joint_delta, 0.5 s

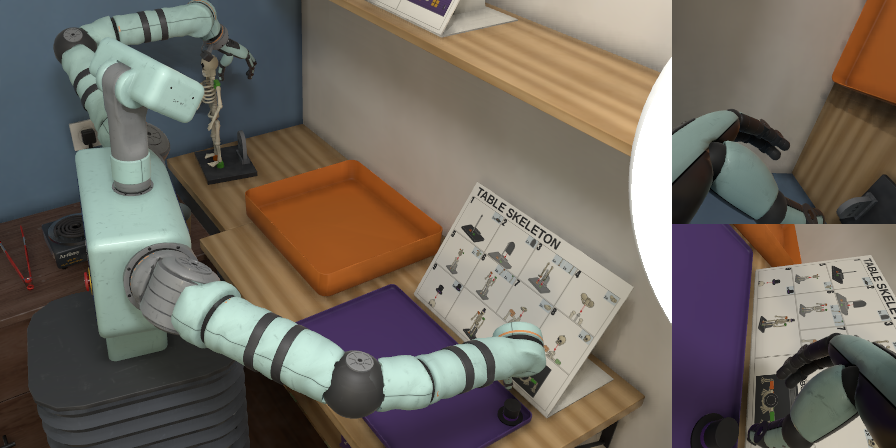R joints 63 68 -62 64 -72 63 86, 595 -359 121, 22 0 -97, 38 92 9, 47, tips 13 10 105, 17 69 105, 4 69 105. L joints 69 132 -64 106 120 -66 14, 342 591 349, -5 31 -95, -100 -5 3, 61, tips 12 -3 105, 18 -76 106, 4 -76 106. Torso joints 294. Base. Camera -21 -1072 1059, 30 76 -57, 94 -35 2

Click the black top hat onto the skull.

R497502460546428389652501t500500500i500500500 L432384676608415377800501t500500500i500500500m500500500 B500500500
